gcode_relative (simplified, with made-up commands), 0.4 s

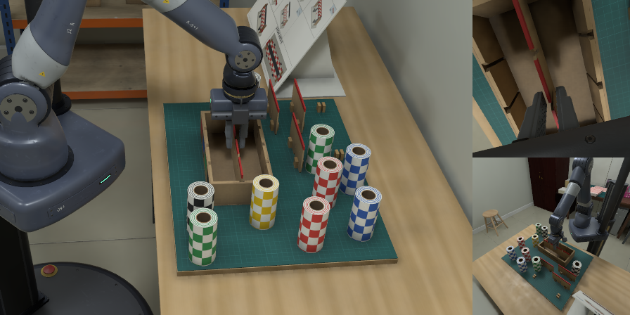R 353 297 942, -1 0 -100, 72 69 0, 15. Base. Camera 1031 -662 1861, -44 63 -63, 79 61 6

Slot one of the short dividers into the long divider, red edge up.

G91 G1 X-2.5 Y18.2 Z52.7
